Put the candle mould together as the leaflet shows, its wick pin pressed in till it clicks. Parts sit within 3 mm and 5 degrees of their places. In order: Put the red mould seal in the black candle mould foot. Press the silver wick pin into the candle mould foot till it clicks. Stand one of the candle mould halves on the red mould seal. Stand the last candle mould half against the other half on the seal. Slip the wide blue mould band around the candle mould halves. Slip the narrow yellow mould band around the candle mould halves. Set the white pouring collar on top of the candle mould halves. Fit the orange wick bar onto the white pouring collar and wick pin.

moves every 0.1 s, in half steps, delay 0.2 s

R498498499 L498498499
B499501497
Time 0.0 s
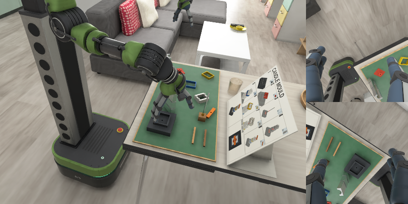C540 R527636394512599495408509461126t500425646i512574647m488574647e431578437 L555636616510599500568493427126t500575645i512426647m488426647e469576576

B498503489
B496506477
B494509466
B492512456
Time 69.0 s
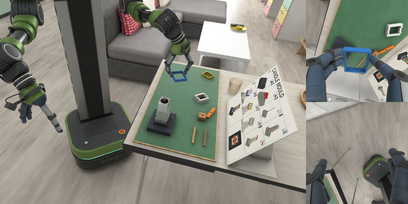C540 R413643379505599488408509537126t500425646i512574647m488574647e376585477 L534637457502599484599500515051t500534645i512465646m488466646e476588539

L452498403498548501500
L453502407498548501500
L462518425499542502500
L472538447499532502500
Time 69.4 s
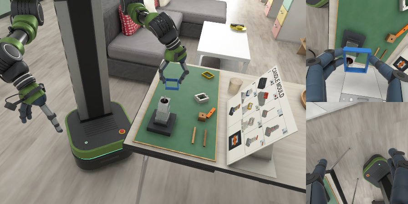C540 R413643379505599488408509537126t500425646i512574647m488574647e376585477 L526637439497599484599501485051t500534645i512465646m488466646e478587531

L484552471498520501500
L493554487
L497538497
hold
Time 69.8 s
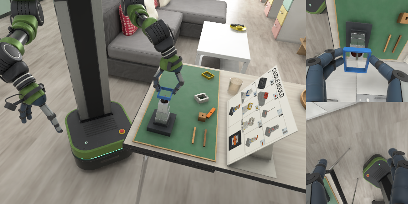C540 R413643379505599488408509537126t500425646i512574647m488574647e376585477 L522644432494599485596501470051t500534645i512465646m488466646e478586528

hold
L501502502500500500500
hold
hold
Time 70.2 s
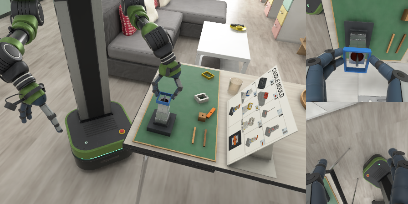C540 R413643379505599488408509537126t500425646i512574647m488574647e376585477 L522647432494599484595501470051t500534645i512465646m488466646e478586527

hold
L501512504
L502528506
L502548506
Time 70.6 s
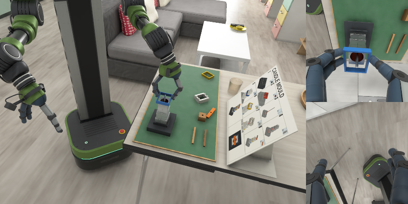C540 R413643379505599488408509537126t500425646i512574647m488574647e376585477 L522647432494599484595501470051t500534645i512465646m488466646e478585527

L501558504
L501554504
L501542502
L501530502
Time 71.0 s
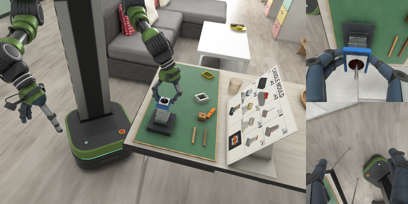C540 R413643379505599488408509537126t500425646i512574647m488574647e376585477 L522656432494599485595501470051t500534645i512465646m488466646e479585526

L501522502
L499522502
L499528502
L499538502
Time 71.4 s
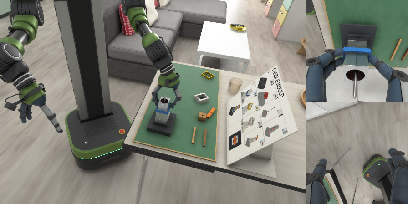C540 R413643379505599488408509537126t500425646i512574647m488574647e376585477 L522660432494599484595501470051t500534645i512465646m488466646e479585525

L501544502
L501540502
L501534504
hold
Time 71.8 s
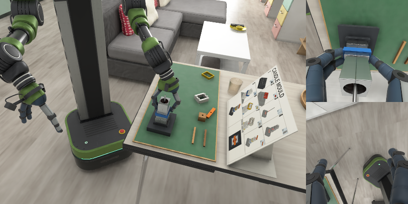C540 R413643379505599488408509537126t500425646i512574647m488574647e376585477 L522668432494599484595501470051t500534645i512465646m488466646e480584523

L499510502
hold
hold
hold
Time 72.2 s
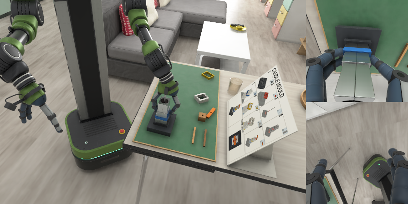C540 R413643379505599488408509537126t500425646i512574647m488574647e376585477 L522670433494599484595501470051t500534645i512465646m488466646e480584523

Lt500489498i500511498m500511498
Lt500496500i500504500m500504500
Lt500501500i500499500m500499500
Lt500502500i500498500m500498500
Lt500503500i500496500m500497500
Lt500504500i500496500m500496500
L501498502t500505500i500496500m500496500
Li500498500
hold
